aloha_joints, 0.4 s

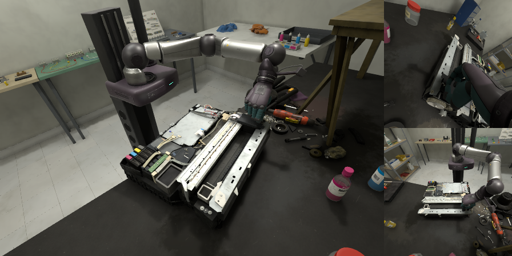R joints -57 93 -95 73 58 81 75, 610 81 123, 3 -4 -100, 2 -100 4, 0, tips 17 39 106, 19 52 108, 6 44 71, -10 41 63, -21 39 57. Torso joints 704. Base. Camera 804 -498 583, -53 57 -63, 78 61 -11
[-1.000, 1.625, -1.665, 1.280, 1.004, 1.422, 1.308, 0.00, 0.017, 0.039, 0.106, 0.019, 0.052, 0.108, 0.006, 0.044, 0.071, -0.010, 0.041, 0.063, -0.021, 0.039, 0.057, 0.704, 0.000, 0.000, 0.000]

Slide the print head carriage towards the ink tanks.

[-0.888, 1.637, -1.701, 1.060, 0.988, 1.707, 1.890, 0.05, 0.017, 0.032, 0.106, 0.017, 0.061, 0.108, 0.006, 0.043, 0.075, -0.009, 0.040, 0.066, -0.022, 0.039, 0.059, 0.703, 0.000, 0.000, 0.000]
